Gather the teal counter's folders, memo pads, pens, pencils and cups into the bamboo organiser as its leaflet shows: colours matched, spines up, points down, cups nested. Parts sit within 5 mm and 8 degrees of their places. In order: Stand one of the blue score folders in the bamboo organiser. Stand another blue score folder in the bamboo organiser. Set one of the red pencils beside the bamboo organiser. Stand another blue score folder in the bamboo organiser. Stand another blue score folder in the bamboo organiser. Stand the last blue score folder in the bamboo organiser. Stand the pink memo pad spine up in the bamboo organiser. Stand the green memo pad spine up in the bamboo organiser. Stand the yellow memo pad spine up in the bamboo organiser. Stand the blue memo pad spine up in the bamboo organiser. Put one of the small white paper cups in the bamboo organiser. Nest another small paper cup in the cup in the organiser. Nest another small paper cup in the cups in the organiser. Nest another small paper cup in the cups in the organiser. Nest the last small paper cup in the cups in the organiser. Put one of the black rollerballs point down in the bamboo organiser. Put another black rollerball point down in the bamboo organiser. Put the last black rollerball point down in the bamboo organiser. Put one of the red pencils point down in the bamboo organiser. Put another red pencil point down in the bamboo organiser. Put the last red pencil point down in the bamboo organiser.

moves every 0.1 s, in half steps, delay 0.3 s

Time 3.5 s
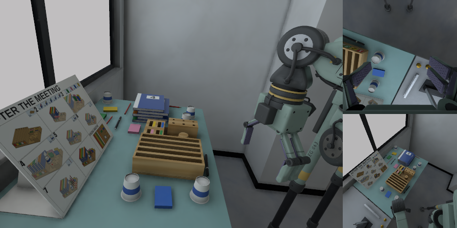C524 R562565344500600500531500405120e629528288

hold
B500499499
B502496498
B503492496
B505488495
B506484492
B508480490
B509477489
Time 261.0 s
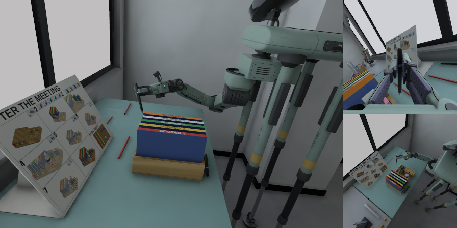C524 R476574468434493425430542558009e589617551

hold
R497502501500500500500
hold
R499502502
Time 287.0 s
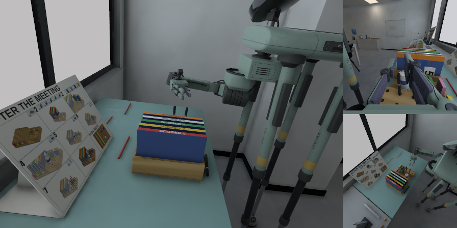C524 R526573469522500402402500478020e595589562

B461532501
B457536501
B453539502
B449541502
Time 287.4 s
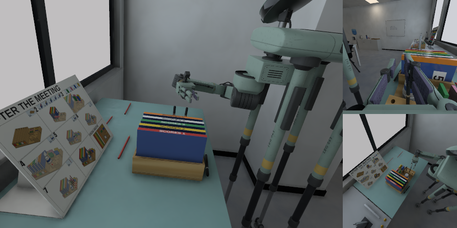C524 R536573459522500403403500478020e605589553

B448542502
B448543501
B449542501
B451540501
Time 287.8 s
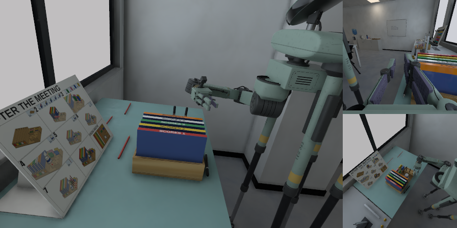C524 R555573441523500403403500477020e623589535

B455536502
B459533502
B466528501
B472523500
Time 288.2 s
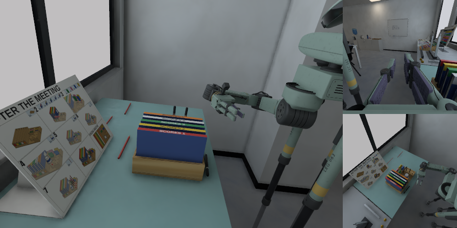C524 R575572422523500403403500477020e643589516

B480516500
B487510501
hold
hold
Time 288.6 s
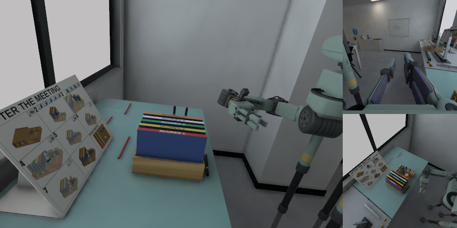C524 R590573408523500403403500477020e657589502

hold
hold
hold
R498504503503492499500
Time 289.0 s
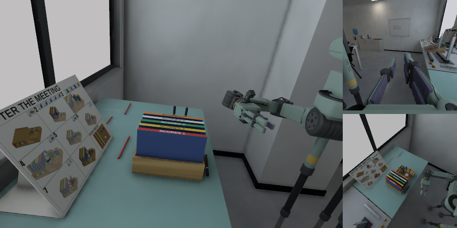C524 R593573405523500403403500477020e660589500

R494512506504482500497
R489520510509470501500
R485526512516460505500
R482532513521454511500e388462500
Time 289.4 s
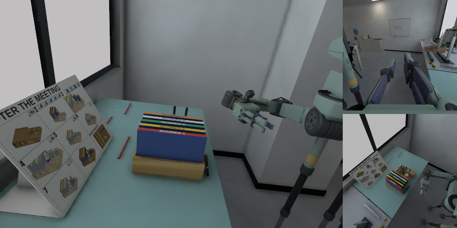C524 R593573406525500403403500475020e659589500

R480538513525454516500e388454493
R478540512531458522500
R476540511534464529500
R475540510533470533500
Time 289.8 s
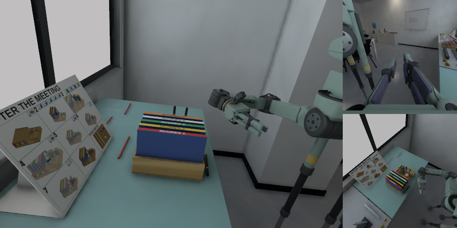C524 R590578408549511414413501450017e640585500

R472540510533474538500
R469540508535478542500e456446486
R465538506536484544500e466440486
R465536503535490546500
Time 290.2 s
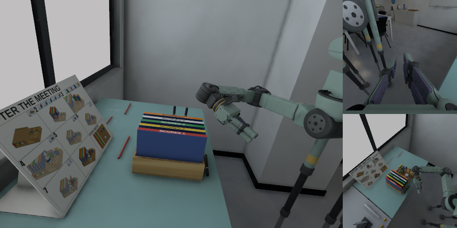C524 R585587411565540435430500429017e621575497

R463536502535494546500
R462532500533500545500
R459530497533506545500
R458528495532512547500
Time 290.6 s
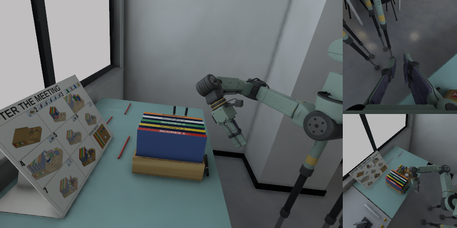C524 R578595412555572457440499420017e614564494

R459522490529520544500
R461516487525530540500
R463510483518538535500
R469506482512546529500
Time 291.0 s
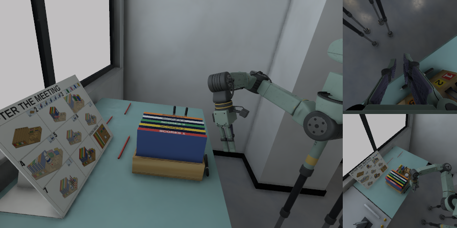C524 R569602412526594477438498422017e613555493

R474500481507552523500
R478494479503554518500
R481490478501554513500
R481488478501556510500e470482481
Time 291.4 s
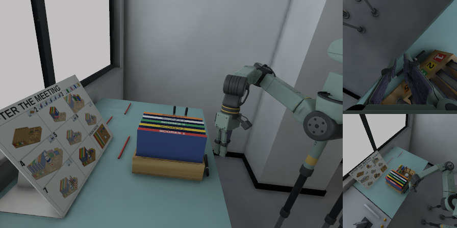C524 R561604409497599489421491439017e614545490

R481488478498556506500e460500481
R480488480499552502500e452514479
R482490484500544500500e459512479
R487490487500534500500e471500479
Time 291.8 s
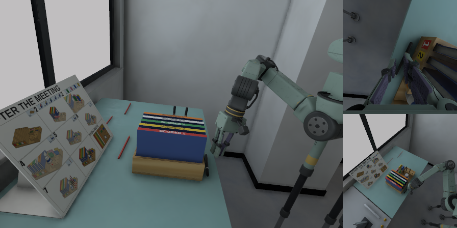C524 R557602404483598495405482474017e611537486

R491492492501522498500
R496496495501512498500
hold
hold
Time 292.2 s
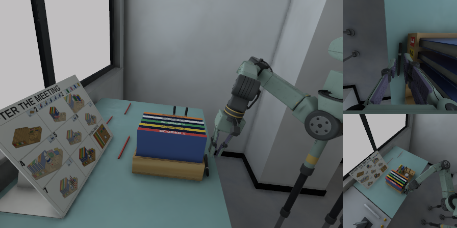C524 R553600400481598501402481507017e603539482

hold
R500514500500498500500
R498530499
R496550500
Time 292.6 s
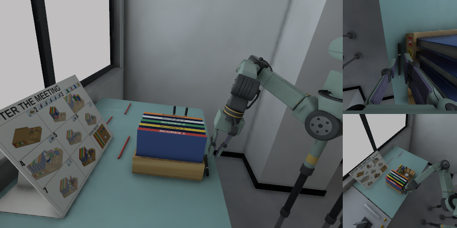C524 R552599400482598502402482512017e601538481

R491560499
R490558501
R492548502
R494538501
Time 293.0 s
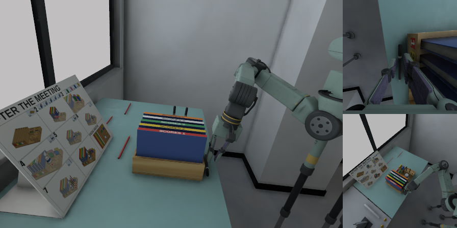C524 R552607400483598502402482511017e600540481

R496530500
hold
R500504500
R500504500500500500490
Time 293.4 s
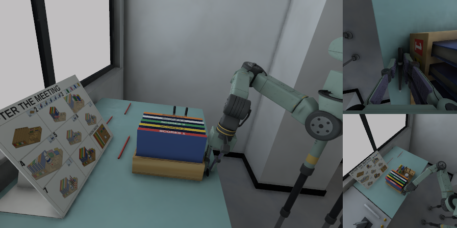C524 R550617400483598502402482511017e598545481

hold
hold
hold
hold
hold
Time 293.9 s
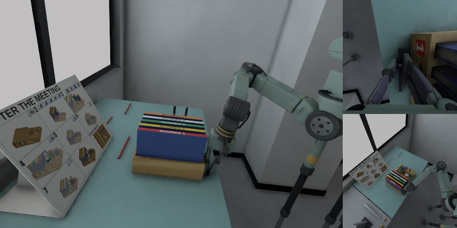C524 R550618400483598502402483511012e597546480

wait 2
R500486500497498501500
R504470505492498502500
R514454516479496503500
R521444530465494503500
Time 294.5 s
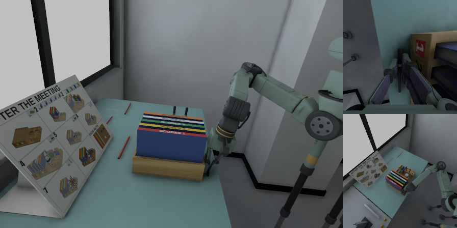C524 R550618400483598502402482511010e597546480

R522436547453492503500
R518430561448494503500
R511430571446496503500
R504434576444496502500
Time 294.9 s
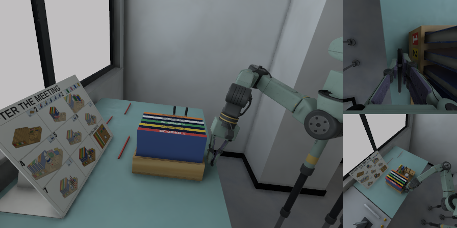C524 R553608404480597484402482511010e609548489

R493440574446496503500
R486440577445498505500
R482442576445500505500
R480444580444502502500
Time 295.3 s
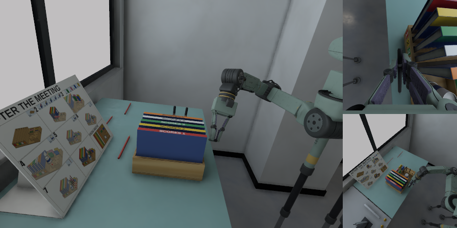C524 R555593419479582447402484514010e635568501

R476450578446502503500
R474458578446504503500
R471472581446504503500
R470488583447504501500
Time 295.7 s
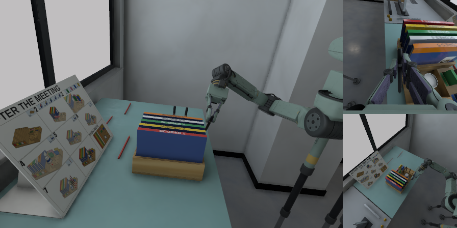C524 R551581435477555420403488520010e644587500

R468500579451506502500
R471510567458506502500
R479512551468504501500
R486510534480502501500
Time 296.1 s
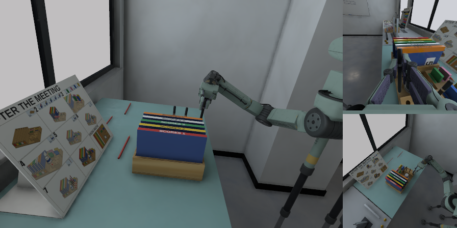C524 R545576452473520406404496527010e643601496

R494504517490502501500
hold
R500500500
hold
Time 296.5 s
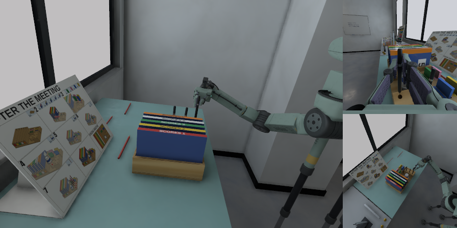C524 R541578462470500405405500530010e640608492

R498502499
R499508497
R499516497
R501522498
R500526500
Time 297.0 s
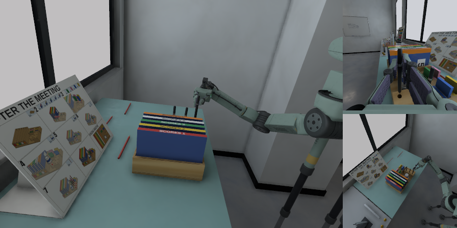C524 R541578463470500405405500530010e640609492

R500532500
R500538500
R500540500
R500538500
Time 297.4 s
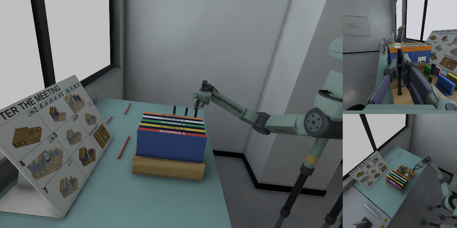C524 R541582462470500405405500530010e640611491

R500532500
R500522500502500501510
R500514500
hold
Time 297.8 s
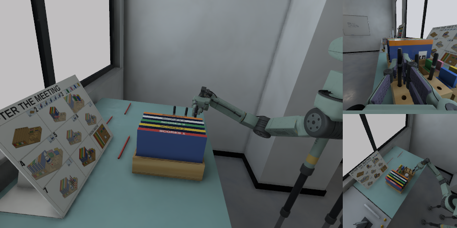C524 R541591462470500405405500530010e641615489

hold
hold
hold
hold
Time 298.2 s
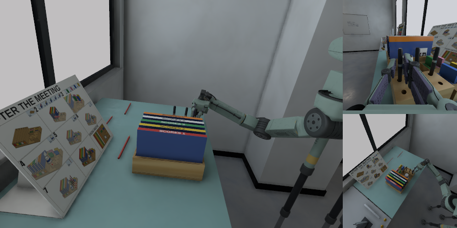C524 R541594462470500405405500530020e641616488

hold
R499498502
hold
hold
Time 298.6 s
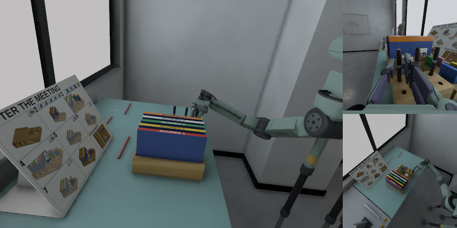C524 R541594462470500405405500530020e641616488

hold
R505498515
R511490531e504482512
R510468533
R506444520
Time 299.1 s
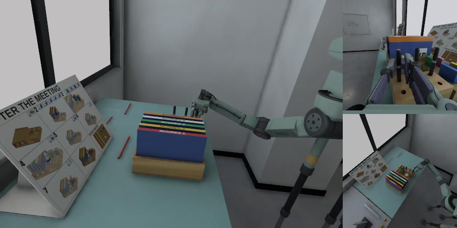C524 R541593462470500405405500530020e641616488

R502424508
R501420503
R500434500
R500454500
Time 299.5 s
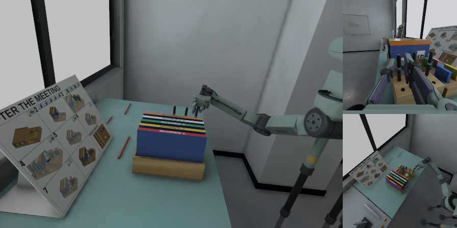C524 R543587468470500405405500530020e641611491

R500478500498500499500
hold
R500500500
hold
